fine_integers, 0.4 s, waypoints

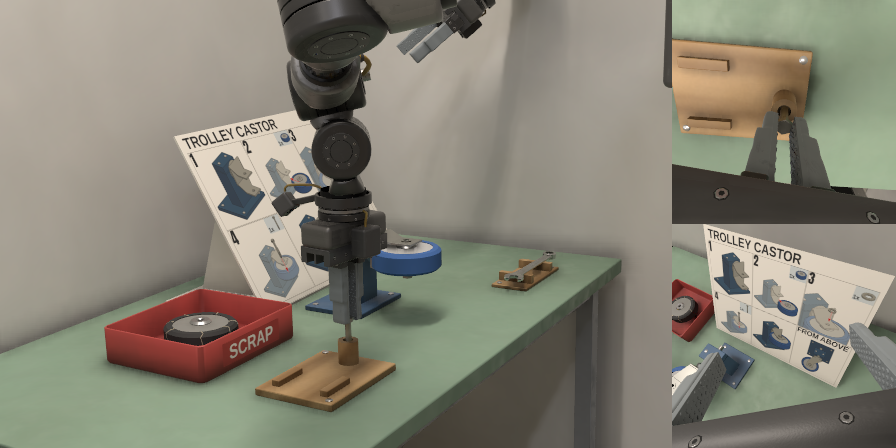R 604 -262 369, 66 39 -63, 54 -84 5, 110. L 496 225 77, 0 0 -100, -25 -97 0, 12. Base. Camera -53 1321 472, 44 -87 -22, -89 -45 -4
60404,-26207,36892,-25527,-7905,-12294,11000,49600,22537,7741,-31146,3946,-9,1228,0,0,0

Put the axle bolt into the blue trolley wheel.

60404,-26204,36889,-25523,-7909,-12316,11000,49611,22531,9223,-31139,3948,-32,0,20,0,-1
